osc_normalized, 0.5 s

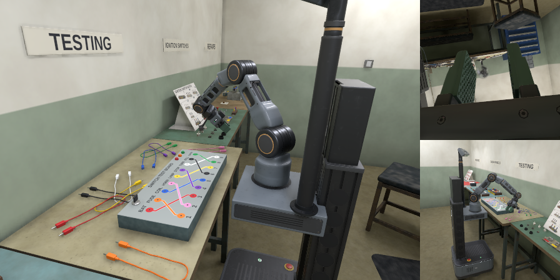R 330 -335 125, -67 -28 -69, 34 -94 5, 38. Base. Camera 35 958 532, 27 -90 -34, -96 -29 2

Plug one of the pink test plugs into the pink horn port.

[0.172, 0.005, -0.337, -0.091, 0.329, 0.137, 0.19, 0.000, 0.000, 0.000]
